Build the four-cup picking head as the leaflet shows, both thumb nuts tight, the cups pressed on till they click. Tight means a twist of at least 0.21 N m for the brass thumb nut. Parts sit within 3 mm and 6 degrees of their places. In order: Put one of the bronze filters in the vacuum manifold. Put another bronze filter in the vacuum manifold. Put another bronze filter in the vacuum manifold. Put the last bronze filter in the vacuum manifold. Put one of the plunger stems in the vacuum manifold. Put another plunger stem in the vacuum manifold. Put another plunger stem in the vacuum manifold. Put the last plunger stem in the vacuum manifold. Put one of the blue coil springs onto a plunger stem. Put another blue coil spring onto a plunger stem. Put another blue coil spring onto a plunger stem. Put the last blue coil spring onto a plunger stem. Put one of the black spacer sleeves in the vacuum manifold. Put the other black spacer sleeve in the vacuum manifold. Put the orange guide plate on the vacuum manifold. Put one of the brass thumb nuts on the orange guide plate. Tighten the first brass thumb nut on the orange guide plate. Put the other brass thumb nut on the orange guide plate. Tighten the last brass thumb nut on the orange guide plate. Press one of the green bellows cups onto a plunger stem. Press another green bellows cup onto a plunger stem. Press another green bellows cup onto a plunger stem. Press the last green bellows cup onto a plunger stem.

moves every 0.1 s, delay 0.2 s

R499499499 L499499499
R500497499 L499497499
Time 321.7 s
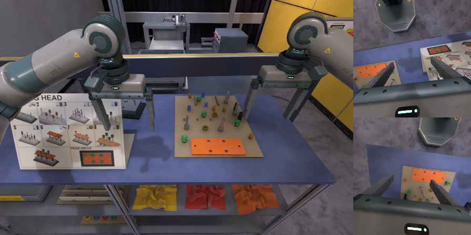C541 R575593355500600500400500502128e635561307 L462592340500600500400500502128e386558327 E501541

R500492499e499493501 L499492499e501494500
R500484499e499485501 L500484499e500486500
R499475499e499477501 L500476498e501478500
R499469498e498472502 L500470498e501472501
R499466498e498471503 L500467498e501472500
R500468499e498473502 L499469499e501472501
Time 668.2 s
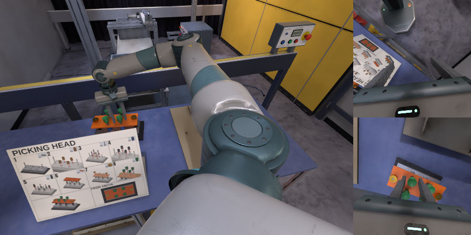C544 R428648395500600500407500464044e510558390 L383591246500600500454500411128e361557172 E438545

R500464499
R506454499
R513447499
R522449501
R527457501
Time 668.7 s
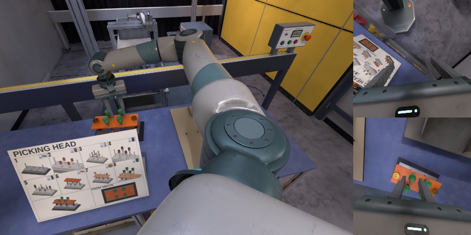C544 R428638395500600500407500464044e512555391 L383592246500600500454500411128e361558172 E438545

R527469501
R521479500
R513488499
hold
hold
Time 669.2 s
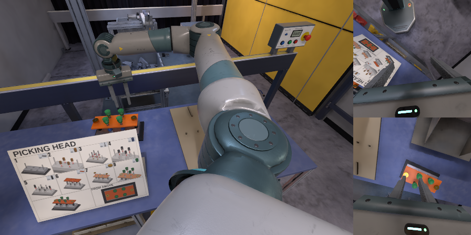C544 R438623396499600500407500464044e523550391 L383592246500600500454500411128e360558172 E438545

hold
hold
hold
hold
hold
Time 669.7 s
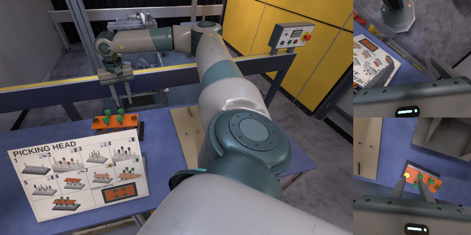C544 R439622396500600500407500464044e524549391 L383592246500600500454500411128e361558172 E438545

hold
hold
hold
hold
hold
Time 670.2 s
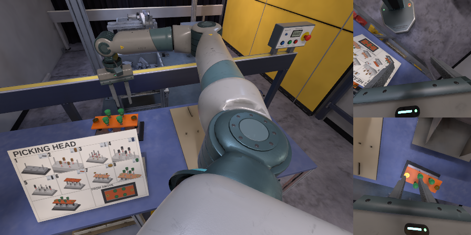C544 R439622396500600500407500464044e524549391 L383592246500600500454500411128e361558172 E438545

done
